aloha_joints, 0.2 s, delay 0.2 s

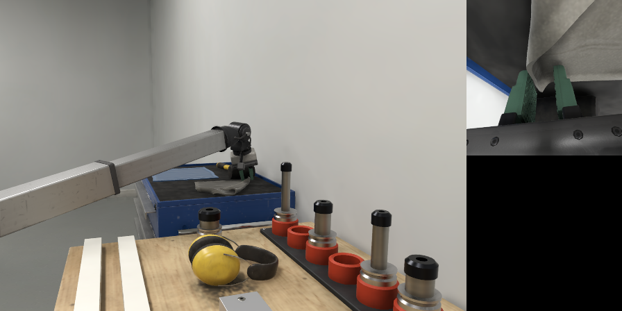R joints -27 100 396 399 4 -81 -49, 1156 638 86, 26 21 -94, -94 27 -20, 24. Camera 652 -731 369, 31 94 -14, 95 -31 0
[-0.473, 1.752, 0.396, 0.399, 0.076, -1.420, -0.850, 0.25]

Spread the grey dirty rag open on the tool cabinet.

[-0.472, 1.766, 0.393, 0.396, 0.071, -1.470, -0.856, 0.25]
